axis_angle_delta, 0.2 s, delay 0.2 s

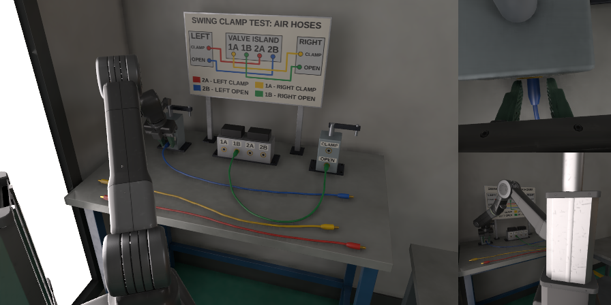R 379 670 893, 31 28 -91, 67 -74 0, 30. Base. Camera -45 -547 1562, 43 76 -49, 86 -50 -2

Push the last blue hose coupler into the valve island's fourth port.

position: -0.7 -0.7 1.3; rotation: 0.21 -0.32 -0.92 0.3
base: 0.0 0.0 0.0
